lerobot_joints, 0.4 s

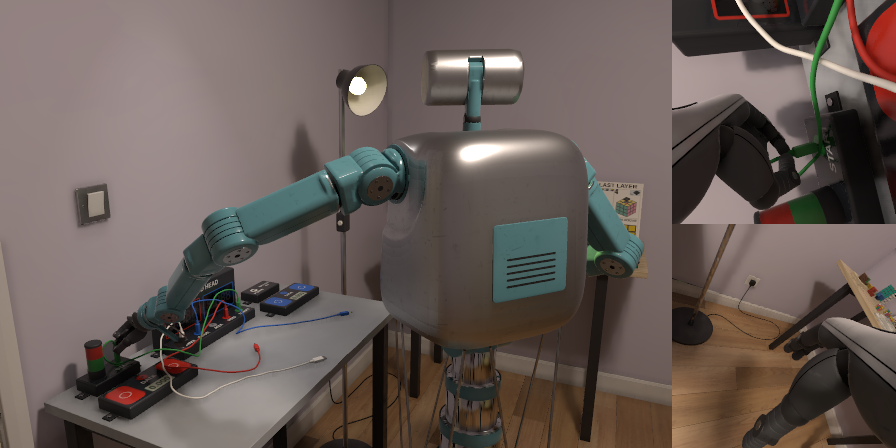R joints -14 38 -7 104 21 -43 20, 367 -359 -12, 0 0 -100, 100 0 0, 96, tips 15 -12 123, 21 106 124, 4 106 125. L joints 25 72 -62 56 -23 -21 71, 386 766 66, 2 77 -64, -100 2 0, 0, tips 18 -38 107, 19 -53 109, 6 -45 62. Torso joints 377. Base. Camera -921 712 657, 90 -37 -23, -38 -92 -1
{"right_j1.pos": -14.2, "right_j2.pos": 37.9, "right_j3.pos": -6.5, "right_j4.pos": 103.9, "right_j5.pos": 21.4, "right_j6.pos": -43.3, "right_j7.pos": 20.0, "right_grip.pos": 100, "right_thumb_x.pos": 15.1, "right_thumb_y.pos": -12.0, "right_thumb_z.pos": 123.1, "right_index_x.pos": 21.2, "right_index_y.pos": 105.6, "right_index_z.pos": 124.3, "right_middle_x.pos": 4.1, "right_middle_y.pos": 106.3, "right_middle_z.pos": 125.3, "left_j1.pos": 24.9, "left_j2.pos": 71.6, "left_j3.pos": -62.4, "left_j4.pos": 56.3, "left_j5.pos": -23.2, "left_j6.pos": -20.7, "left_j7.pos": 70.5, "left_grip.pos": 0, "left_thumb_x.pos": 17.6, "left_thumb_y.pos": -38.1, "left_thumb_z.pos": 106.6, "left_index_x.pos": 18.8, "left_index_y.pos": -52.7, "left_index_z.pos": 109.4, "left_middle_x.pos": 6.4, "left_middle_y.pos": -45.0, "left_middle_z.pos": 62.3, "t1.pos": 377.4, "forward.pos": 0.0, "left.pos": 0.0, "turn_left.pos": 0.0}

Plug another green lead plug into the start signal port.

{"right_j1.pos": -14.2, "right_j2.pos": 37.9, "right_j3.pos": -6.6, "right_j4.pos": 103.7, "right_j5.pos": 21.5, "right_j6.pos": -43.1, "right_j7.pos": 19.9, "right_grip.pos": 100, "right_thumb_x.pos": 15.0, "right_thumb_y.pos": -12.0, "right_thumb_z.pos": 123.1, "right_index_x.pos": 21.2, "right_index_y.pos": 105.6, "right_index_z.pos": 124.3, "right_middle_x.pos": 4.0, "right_middle_y.pos": 106.3, "right_middle_z.pos": 125.3, "left_j1.pos": 33.3, "left_j2.pos": 68.2, "left_j3.pos": -66.8, "left_j4.pos": 56.4, "left_j5.pos": 1.5, "left_j6.pos": -36.5, "left_j7.pos": 54.1, "left_grip.pos": 0, "left_thumb_x.pos": 21.8, "left_thumb_y.pos": -63.2, "left_thumb_z.pos": 87.7, "left_index_x.pos": 25.8, "left_index_y.pos": -27.7, "left_index_z.pos": 87.2, "left_middle_x.pos": 6.4, "left_middle_y.pos": -45.1, "left_middle_z.pos": 62.3, "t1.pos": 377.8, "forward.pos": -0.1, "left.pos": 0.1, "turn_left.pos": 0.0}
